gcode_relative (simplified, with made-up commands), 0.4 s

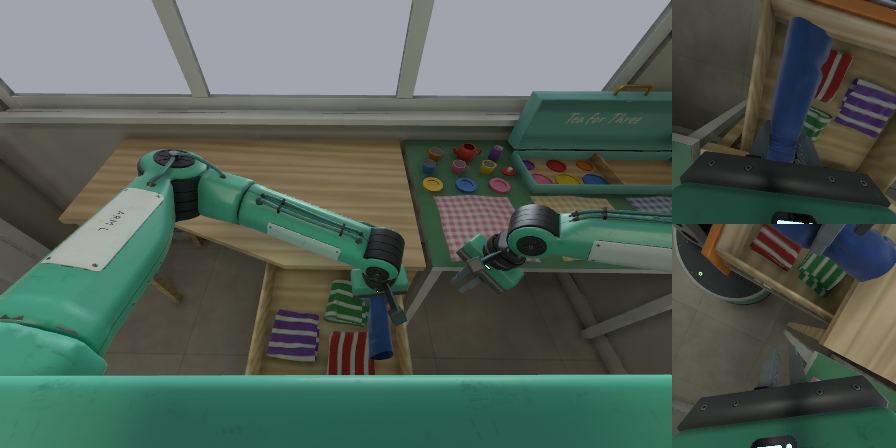R 400 -289 831, 0 23 -97, 79 60 14, 13. L 377 -97 790, 0 -7 -100, -7 100 -7, 33. Base. Head 0 52. Camera 130 -3 1401, 61 0 -79, 0 -100 0

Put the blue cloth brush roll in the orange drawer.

T2 G91 G1 X-18.9 Y-11.2 Z-3.0 A-0.2 B0.1 C-2.6 S30.1
